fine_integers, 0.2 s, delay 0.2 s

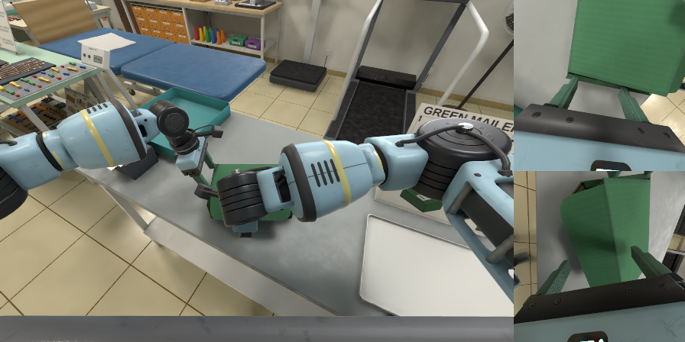R 446 22 108, 49 0 -87, 87 -1 49, 110. L 562 143 86, 0 -27 -96, -100 1 -1, 74. Base. Head 0 49. Camera 169 0 555, 66 0 -75, 0 -100 0
44565,2195,10796,19514,19209,5031,11000,56178,14319,8572,20712,-20867,2877,7432,0,0,0,16,8517

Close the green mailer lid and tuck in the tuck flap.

49549,2123,11216,20052,19697,4249,11000,56150,14356,7978,20774,-20908,2863,7469,6,0,-2,-8,8510
